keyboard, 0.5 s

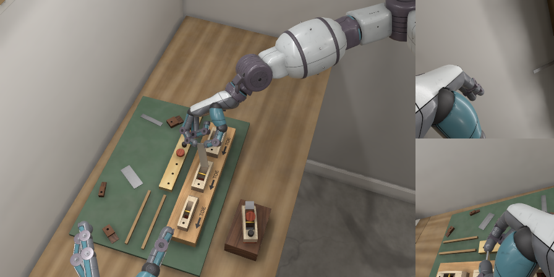R -13 982 673, -14 57 -81, -89 28 35, 8, tips 23 37 133, 26 76 136, 9 56 78. L -137 702 299, 5 -17 98, 100 -1 -5, 119, tips 22 14 152, 30 -130 154, 6 -130 154. Base. Camera 1130, 1 81 58, 100 -1 0

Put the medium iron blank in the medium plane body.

R> a1 f9 e1 x8
